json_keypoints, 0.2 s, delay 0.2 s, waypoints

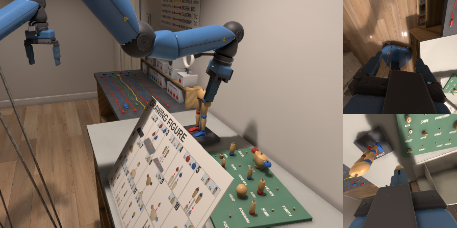R 318 -635 1002, -6 25 -97, -98 -19 1, 5. L 512 13 1061, 0 0 -100, 0 -100 0, 94. Base. Camera -553 -503 1325, 91 0 -41, 1 -100 3
{"right": {"points": [325.5, -665.3, 1117.6, 330.5, -632.8, 1001.5, 306.4, -637.6, 1001.8]}, "left": {"points": [512.0, 13.2, 1181.1, 512.2, -43.8, 1061.1, 512.2, 70.2, 1061.1]}, "base": [0.0, 0.0, 0.000]}

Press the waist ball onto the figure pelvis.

{"right": {"points": [409.5, -663.8, 1145.0, 413.3, -630.8, 1029.2, 393.8, -635.0, 1029.1]}, "left": {"points": [512.1, 13.9, 1181.3, 512.2, -43.1, 1061.4, 512.2, 70.9, 1061.3]}, "base": [0.2, -0.5, 0.001]}
